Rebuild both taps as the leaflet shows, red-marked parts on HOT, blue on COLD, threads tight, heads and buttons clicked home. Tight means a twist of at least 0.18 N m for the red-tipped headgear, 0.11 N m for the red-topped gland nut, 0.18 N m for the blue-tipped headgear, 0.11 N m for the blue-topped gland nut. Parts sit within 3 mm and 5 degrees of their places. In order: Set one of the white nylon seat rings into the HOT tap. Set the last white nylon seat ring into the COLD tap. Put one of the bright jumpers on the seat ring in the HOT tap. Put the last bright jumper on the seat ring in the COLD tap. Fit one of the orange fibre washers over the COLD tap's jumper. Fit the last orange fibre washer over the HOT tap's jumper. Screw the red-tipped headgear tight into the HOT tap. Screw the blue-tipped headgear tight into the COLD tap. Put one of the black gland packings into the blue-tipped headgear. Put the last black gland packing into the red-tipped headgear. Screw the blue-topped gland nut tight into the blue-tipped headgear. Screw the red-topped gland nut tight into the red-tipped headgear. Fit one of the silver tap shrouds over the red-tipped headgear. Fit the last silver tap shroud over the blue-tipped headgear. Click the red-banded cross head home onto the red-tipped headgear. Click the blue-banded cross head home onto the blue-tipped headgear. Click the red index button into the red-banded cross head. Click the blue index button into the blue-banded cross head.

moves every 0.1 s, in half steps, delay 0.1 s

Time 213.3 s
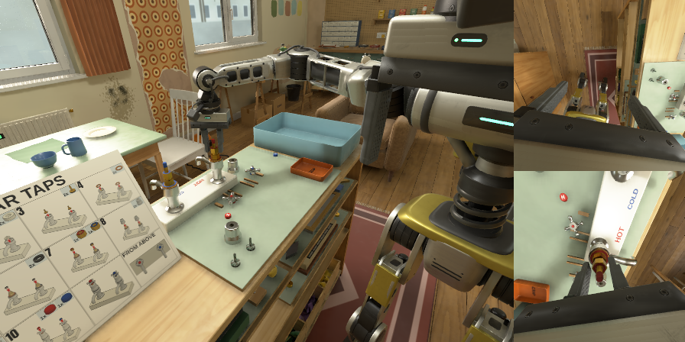C530 R465592441500600500400500495032e534534464 L539536303500600500438500578110e604492273

R500500500500478500500
R500500500
R500500500499500498468
hold
R500500500500500500500
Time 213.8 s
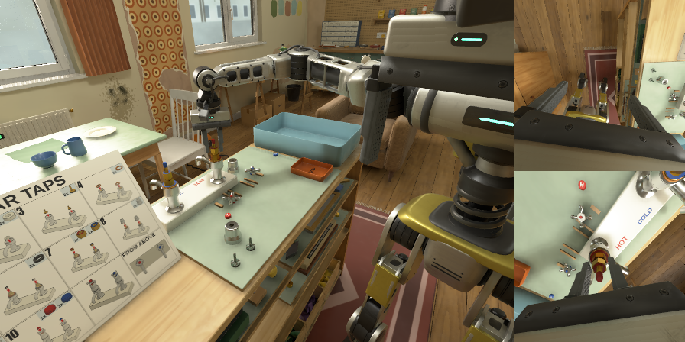C530 R466592441500600500403500477021e534534464 L539536303500600500438500578110e604492273

hold
R500500500500508500500
R500500500500544500500
R500500500500584500500
R500500500500604500500
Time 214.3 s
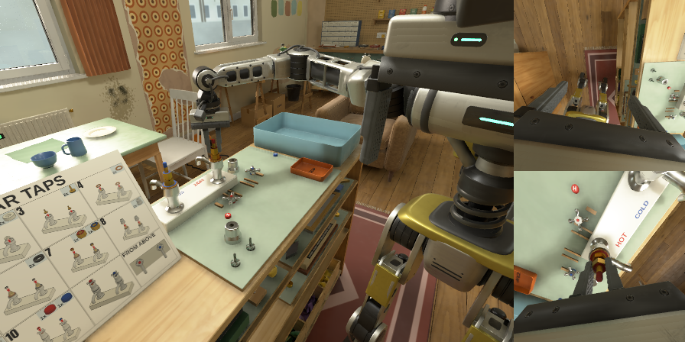C530 R466592441500600500400500499021e534534464 L539536303500600500438500578110e604492273

R500500500500606500500
R500500500500606500500
R500500500500608500500
R500500500500608500500
R500500500500608500500e500502500
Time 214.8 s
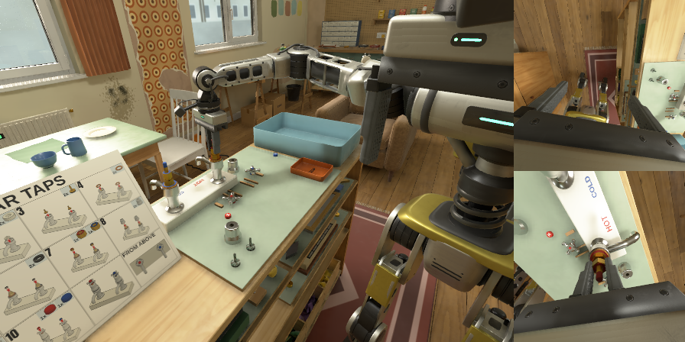C530 R465592441500600500452500588021e534532464 L539536303500600500438500578110e604492273

R502500499500608500500
R502500499500608500500
R502500499500608500500
R502500499500606500500
R502500499500606500500e501506502
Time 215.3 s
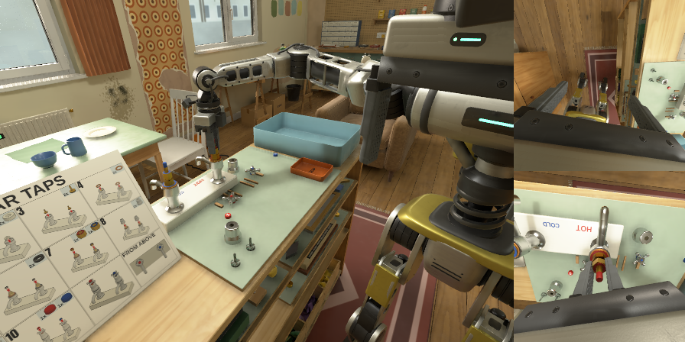C530 R465592441500600500539500592021e534532464 L539536303500600500438500578110e604493273

R502500499500608500500
R501500497500608500500
R501500497500608500500
R501500497500608500500
R501500497500604500500
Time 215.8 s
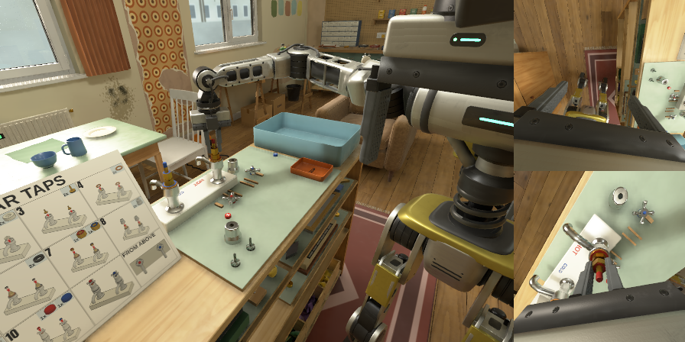C530 R465593441500600500598500518021e534533464 L539536303500600500438500578110e604492273

R499500498500590500500
R499500498500574500500
R499500498500556500500
R499500498500540500500
R499500498500528500500
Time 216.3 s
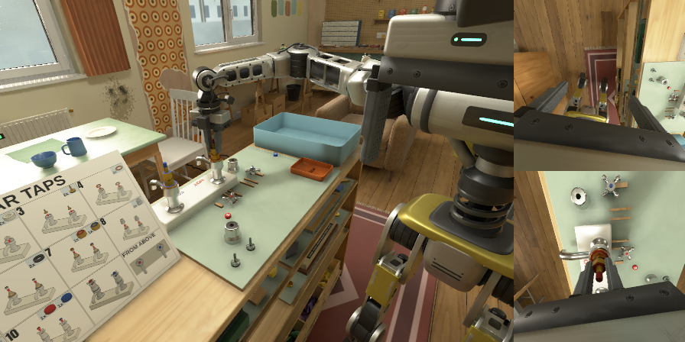C530 R466593441500600500588500452021e534532463 L539536303500600500438500578110e604492273

R499500498500520500500
hold
hold
R499500498498506501511
hold
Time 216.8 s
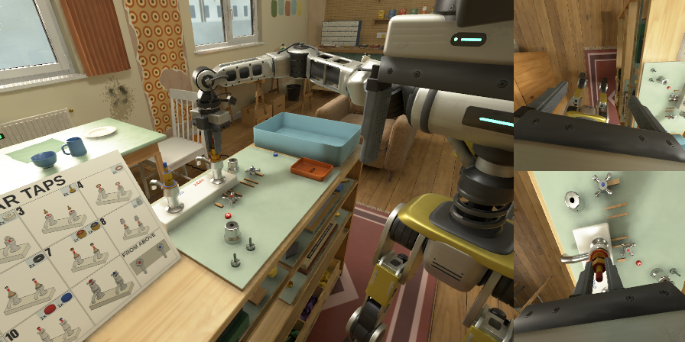C530 R466593441500600500582500443023e534532463 L539536303500600500438500578110e604492273

hold
R501500502
R501500502
hold
hold
R501478504500498500500
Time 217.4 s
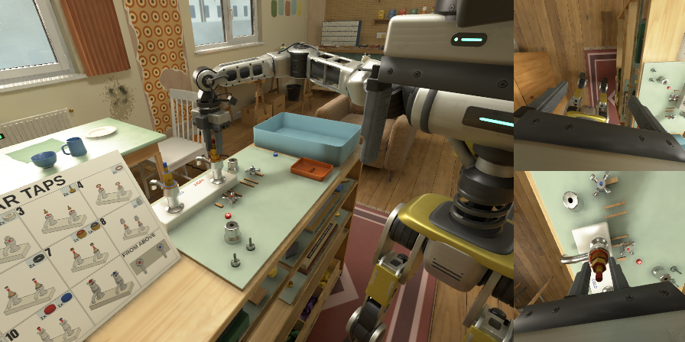C530 R466593441500600500581500442032e534532464 L539536303500600500438500578110e604492273

R505462513500498500516
R515472544500492500500e524492512
R526496578500486500500
R532520595500484500500
R532538595502486499500
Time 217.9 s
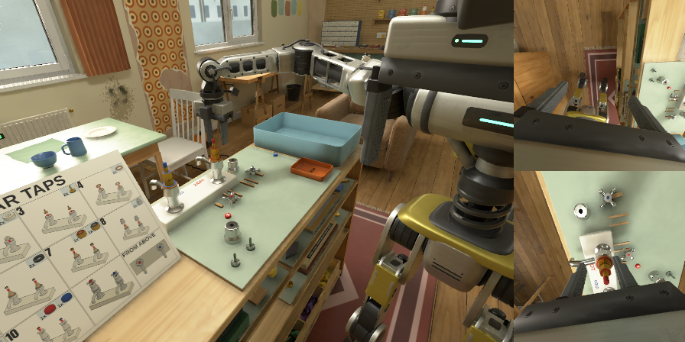C530 R469588453500600500585500448048e541528467 L539536302500600500438500578110e604493273

R529556585502486499500
R524570572500488500500
R517580549500492500500
R510578526
R504560509
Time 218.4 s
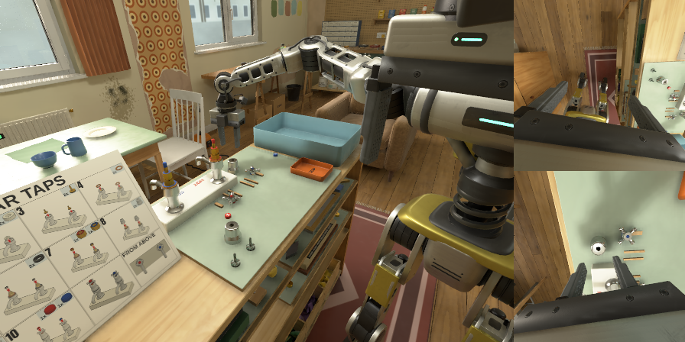C530 R475603471500600500590500457048e544528468 L539536303500600500438500578110e604493273

R501538502e491514499
R500520500e496514501
R499510498e498508501
Re500502500
hold
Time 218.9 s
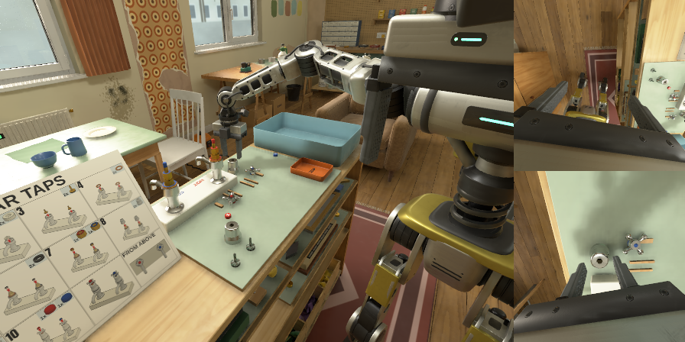C530 R476613472500600500590500457048e542531468 L539536303500600500438500578110e604492273

hold
R500518500
R500534500
R499534498
R500524500
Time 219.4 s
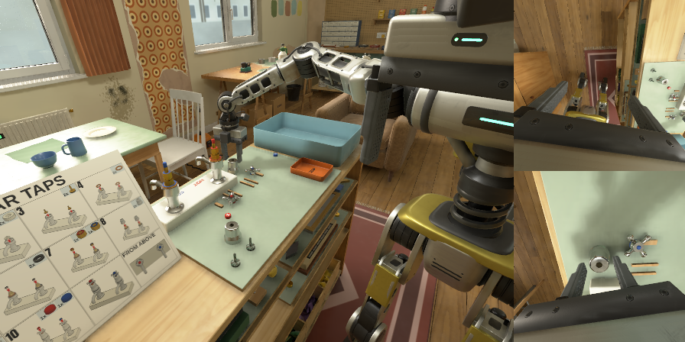C530 R476619472500600500590500457048e540532467 L539536303500600500438500578110e604492273

R500514500
R500508500
hold
hold
R500500500500498500480
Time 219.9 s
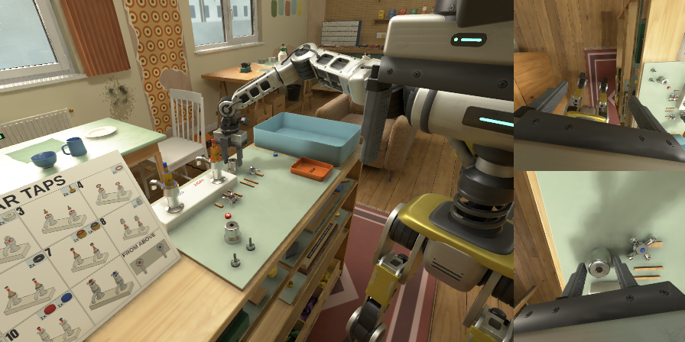C530 R476621472500600500590500457048e539533467 L539536303500600500438500578110e604492273

hold
hold
hold
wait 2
R500478500500502500490
R500454500
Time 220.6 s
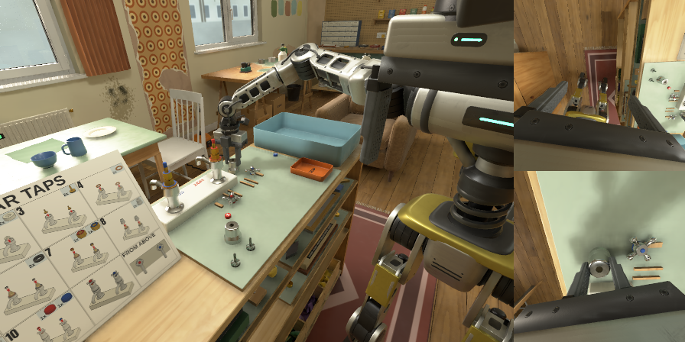C530 R476619472500600500590500457035e540532467 L539536303500600500438500578110e604492273

R500426500500500500500
R499406496
R495396487500498500500
R492398473500496500500e514486503
R486404458500492500500e500496500
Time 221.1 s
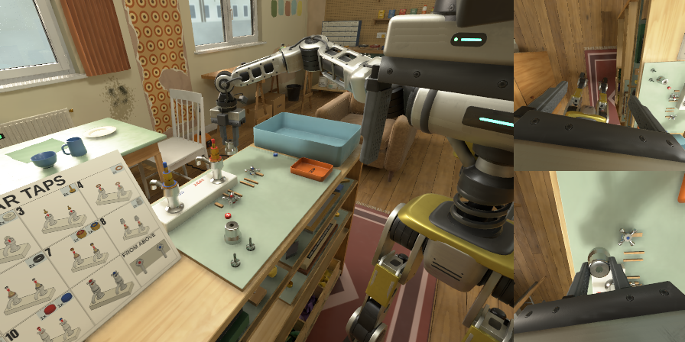C530 R475595469500600500591500459035e546526469 L539536303500600500438500578110e604492273

R481412445500490500500
R477420436500490500500
R475424430499488498500
R473428425497488499500
R473438425498488501500
